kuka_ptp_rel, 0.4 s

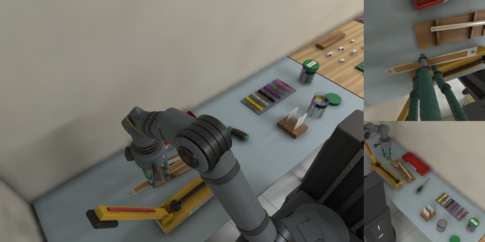R joints 20 59 33 91 -22 68 -31, 262 -439 104, -6 2 -100, -91 -42 5, 41. Torso joints 703. Base. Camera 452 -4 924, -38 -54 -75, -80 60 -4

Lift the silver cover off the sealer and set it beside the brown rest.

PTP_REL {A1 3.15, A2 -8.62, A3 12.04, A4 -12.03, A5 -1.63, A6 0.96, A7 8.31}
GRIP(36.6)
